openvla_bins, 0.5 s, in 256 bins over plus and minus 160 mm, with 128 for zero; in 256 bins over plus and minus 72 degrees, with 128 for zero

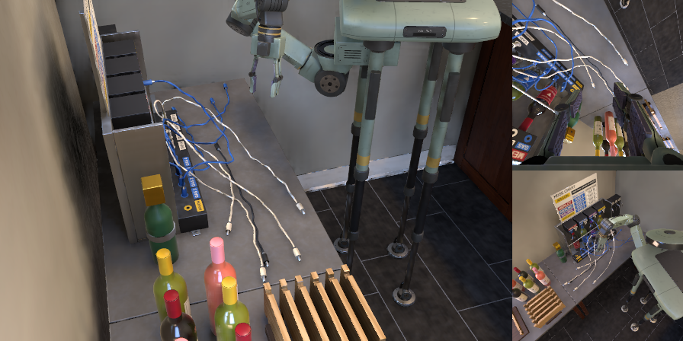R 22 -235 1547, -9 91 39, 93 22 -29, 52. Base. Camera 1924, -3 -78 -62

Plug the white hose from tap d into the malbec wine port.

188 197 123 138 103 117 111 128 128 128
